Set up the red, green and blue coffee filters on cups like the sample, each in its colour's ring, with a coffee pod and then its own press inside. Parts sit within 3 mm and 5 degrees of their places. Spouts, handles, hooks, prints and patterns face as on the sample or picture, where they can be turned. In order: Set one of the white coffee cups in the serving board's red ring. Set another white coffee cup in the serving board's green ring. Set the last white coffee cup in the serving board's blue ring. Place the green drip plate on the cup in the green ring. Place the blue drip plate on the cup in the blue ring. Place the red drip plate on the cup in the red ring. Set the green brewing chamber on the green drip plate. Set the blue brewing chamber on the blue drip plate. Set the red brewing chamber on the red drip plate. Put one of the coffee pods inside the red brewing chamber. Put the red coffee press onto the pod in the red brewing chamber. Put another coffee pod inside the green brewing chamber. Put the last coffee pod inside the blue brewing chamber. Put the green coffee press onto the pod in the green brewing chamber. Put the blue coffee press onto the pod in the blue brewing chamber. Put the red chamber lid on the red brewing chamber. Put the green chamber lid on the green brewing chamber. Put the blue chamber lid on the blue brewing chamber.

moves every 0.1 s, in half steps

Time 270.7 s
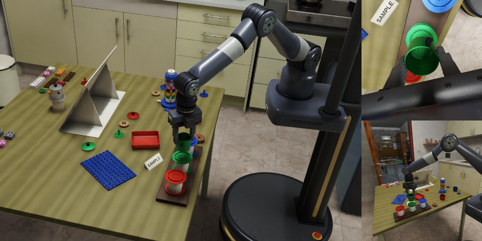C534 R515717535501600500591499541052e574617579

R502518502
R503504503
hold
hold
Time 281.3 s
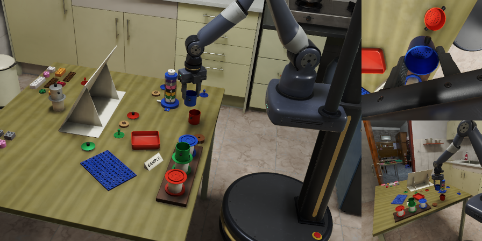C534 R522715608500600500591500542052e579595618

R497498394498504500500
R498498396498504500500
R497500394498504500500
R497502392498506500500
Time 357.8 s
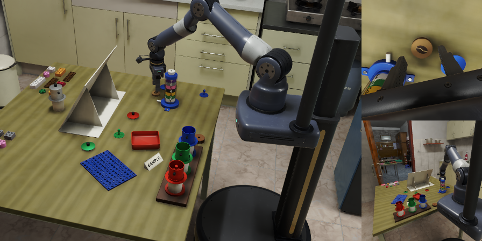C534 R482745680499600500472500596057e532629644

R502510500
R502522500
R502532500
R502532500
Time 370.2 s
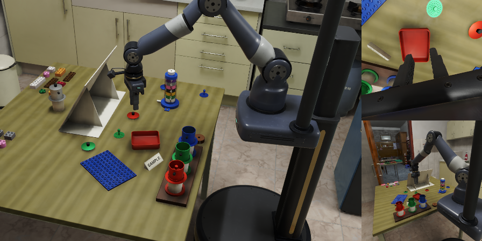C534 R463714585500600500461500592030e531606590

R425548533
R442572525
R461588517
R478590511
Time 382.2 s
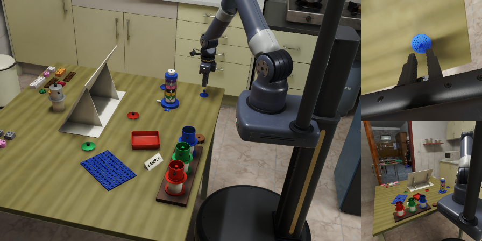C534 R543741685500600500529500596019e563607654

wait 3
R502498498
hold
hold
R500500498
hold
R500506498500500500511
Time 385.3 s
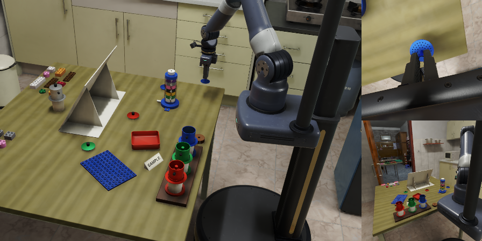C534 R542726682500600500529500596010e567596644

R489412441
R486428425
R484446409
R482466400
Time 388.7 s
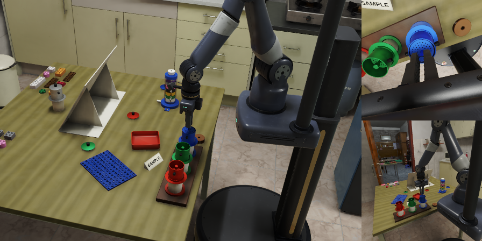C534 R520718562502600499529500596010e557587578

R500520502497500497500
R500520502
R500520500
R502520500
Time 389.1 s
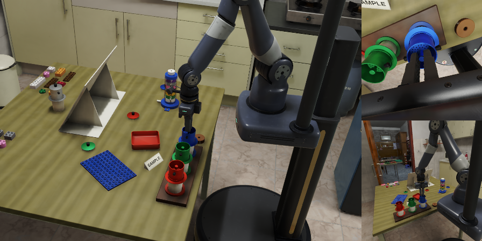C534 R520723562505600498529501596010e553590577

R502518502
R502510502
hold
hold
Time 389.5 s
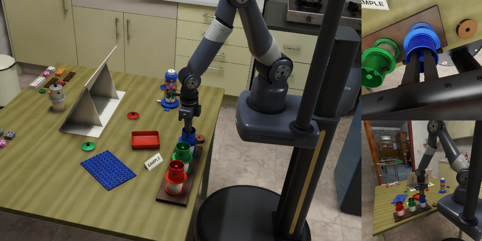C534 R520726561505600498529501596010e551591576

R500500502500500500509
hold
hold
R502498502
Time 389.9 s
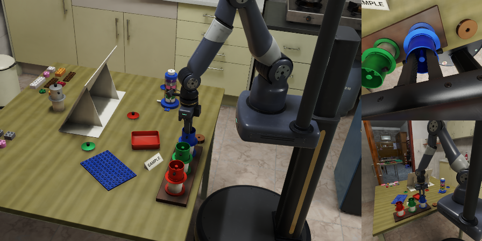C534 R520726562505600498529501596019e551591576

R502496502
R500486502
R498472502
R494458510
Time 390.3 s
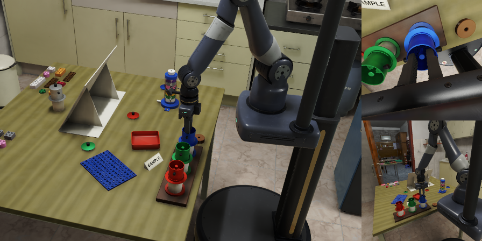C534 R519723562505600498529501596019e553589577

R482450522
R461460547500498500500
R441476568500498502500
R431490579500498502500
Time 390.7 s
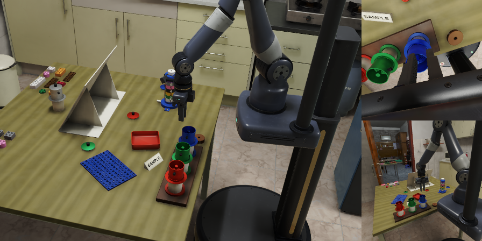C534 R511714571504600498528501596019e556587584

R431496579
R433498578502498502500
R431498579502496502500
R433500576500496502500
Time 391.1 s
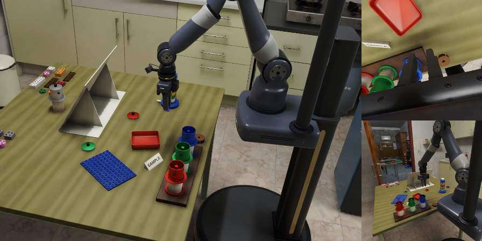C534 R496713588503600499526501597019e548591592

R433500578
R433500578500498502500
R431500579503498503500
R431500579503498503500
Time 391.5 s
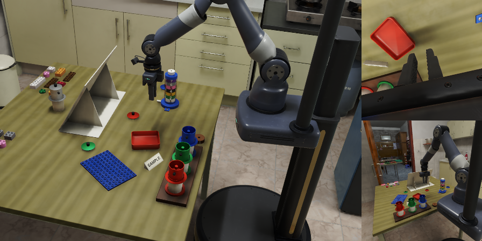C534 R480714605502600499524501597019e540597600

R433502576500498502500
R434516574500498502500
R439534569
R449558558500498502500
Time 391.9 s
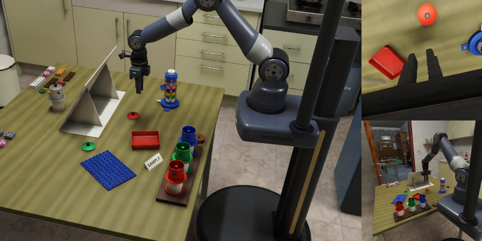C534 R467716620502600499523501597019e530608609

R461576545501496504500
R476588530
R485590518
R493572508500498502500
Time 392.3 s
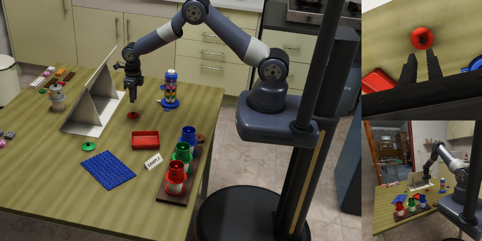C534 R459736629500600499521501598019e521623614

R500550502
R502524500
hold
hold
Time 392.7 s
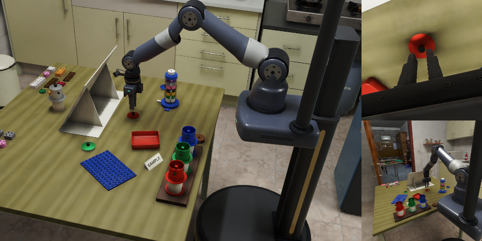C534 R458743629500600499520501598019e519628615

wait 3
R504498499
hold
R502498500
hold
hold
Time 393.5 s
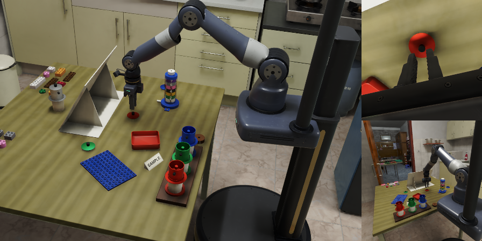C534 R459743629500600499520501598019e519627615

R502510500500500502515
R502522500
R502530500
R500532500
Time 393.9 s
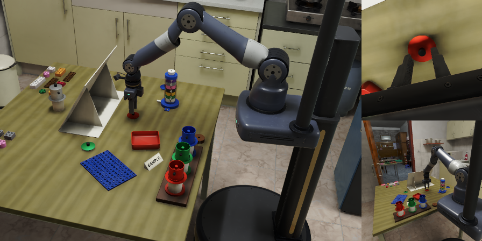C534 R458748629499600500520501598034e518630615

R502526500
R502518500
hold
R502502502
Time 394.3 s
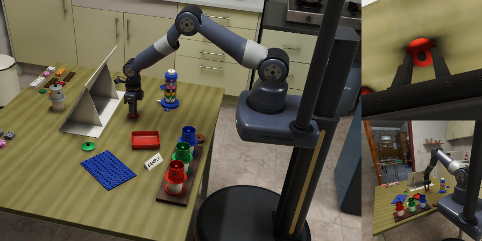C534 R459752629499600500520501598034e517633615

hold
hold
R500498500500500500477
hold
hold
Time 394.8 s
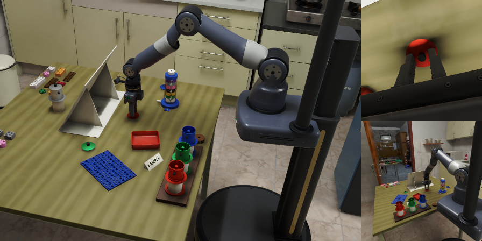C534 R458752629499600500520500598022e517633615

hold
hold
hold
R502496500500500500497
R502478500
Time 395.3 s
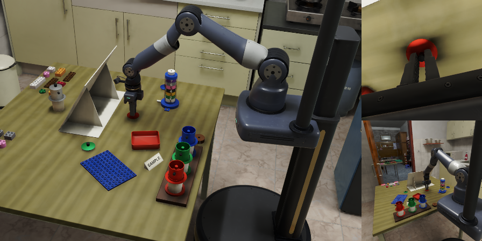C534 R458751629499600500520500598013e517633615

R502456500
R503428497500498500500
R507408492500496500500
R507396484500494500500
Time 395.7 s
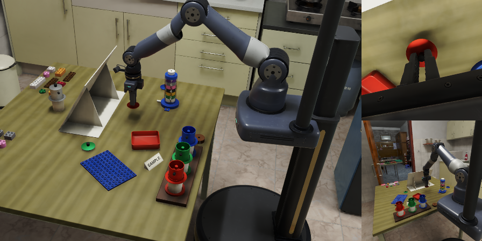C534 R459737628499600500519500598013e521623614

R513398475
R518404461500496498500
R523414448500494500500
R530428430500494500500
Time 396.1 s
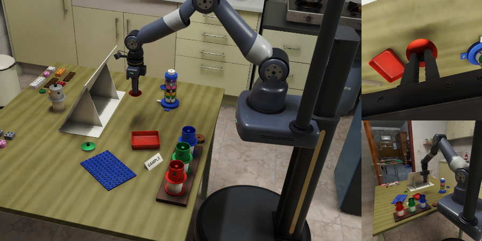C534 R463714618499600500514500599013e530608608

R535446419500494500500
R540464409
R543480405500496498500
R543492405500494498500
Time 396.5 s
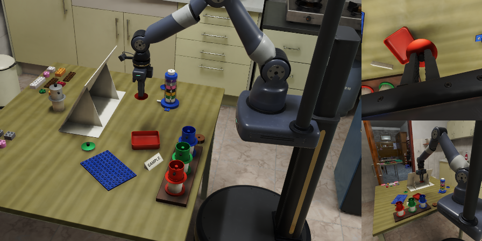C534 R471708600499600500511500599013e538599598

R543496405498494500500
R542498403498494500500
R542498403
R542500403500496500500
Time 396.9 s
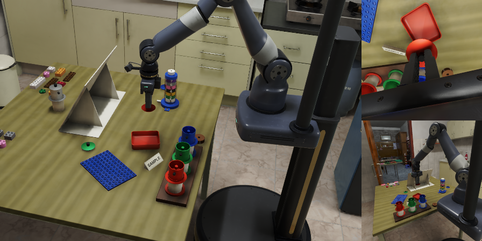C534 R480708579499600500507500600013e543594587

R542498403500494500500
R543498405500494498500
R543498405498494498500
R542500403498494500500
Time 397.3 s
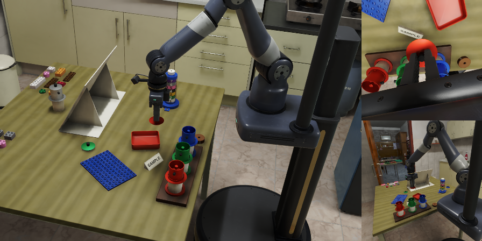C534 R489708557500600500503500600013e548593577

R542500403
R542498403500496500500
R541498405498494500500
R543502405498494500500
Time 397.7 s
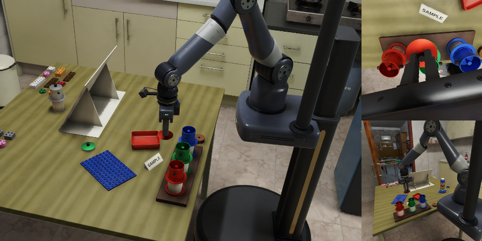C534 R499708532499600500499500600013e552593567

R543504405500494498500
R541506407
R538512412498496500500
R529518436498496500500
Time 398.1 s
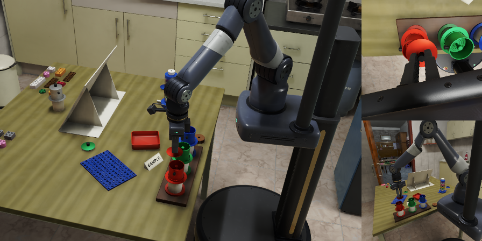C534 R508710512500600500495500600013e555596556

R518520461
R509514484498498500500
hold
R500498502
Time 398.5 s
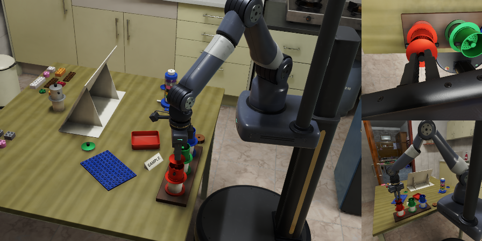C534 R509713509500600500494500600013e555598553

hold
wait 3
R499498504
hold
hold
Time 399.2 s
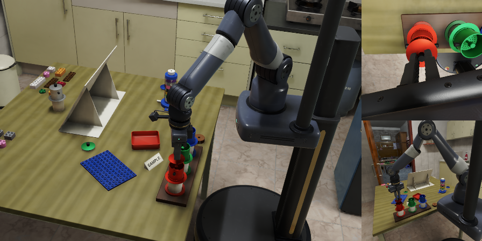C534 R509713509500600499494501600013e555598553

hold
R502508502
R502518502
R502522502
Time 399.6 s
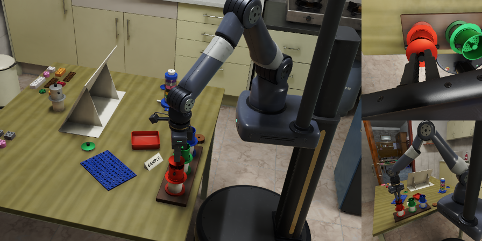C534 R509715509500600499494501600013e554599552

R502522502
R502520502
R500514502
R500506502
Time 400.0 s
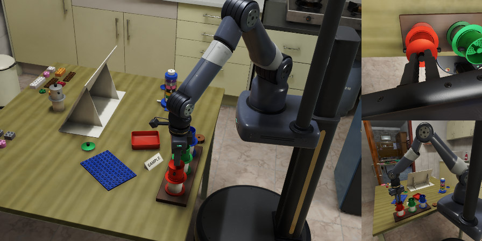C534 R509719509500600499494501600013e552601551

hold
hold
R502498502500500500521
hold
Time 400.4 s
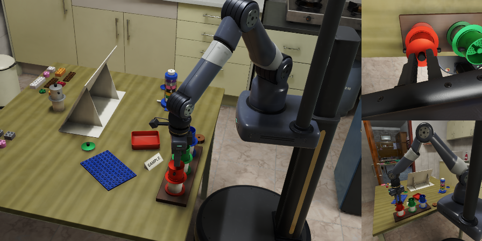C534 R509720509500600499494501600023e552602550

hold
hold
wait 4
R500496502
R500478502
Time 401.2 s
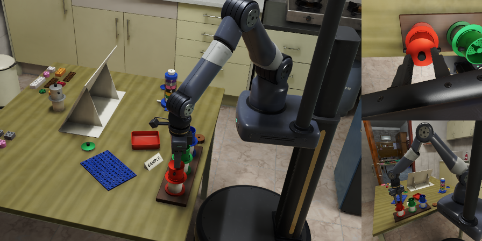C534 R509719509500600500494500600034e552601550

R495462505500502500500
R468470523500508502500
R435488541499512504500
R419514551499516506500
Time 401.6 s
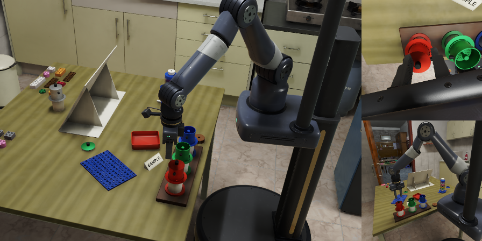C534 R499714515498600499501501600034e551600555

R415532553501518506500
R414538556501516506500
R412538558499516506500
R415532560500518508500
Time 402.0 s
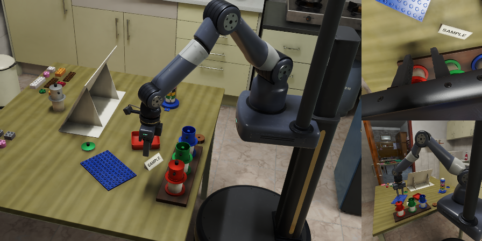C534 R480723527494600500514501599034e539608558

R415526560502518508500
R413522562502516508500
R413522562501516506500
R413520562501516506500
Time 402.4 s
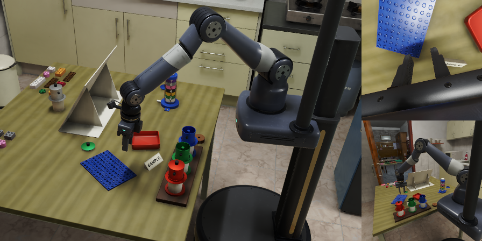C534 R461728540490599502527501596034e529617564

R413520562502518508500
R414520564502518508500
R414520564503516505500
R415522562503516505500
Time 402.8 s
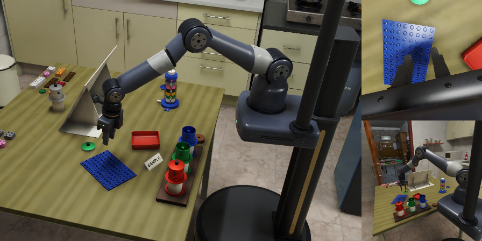C534 R441733554486599506539500592034e519630570

R415524562502516508500
R415526562502516508500
R421528558503516505500
R440528544503514505500
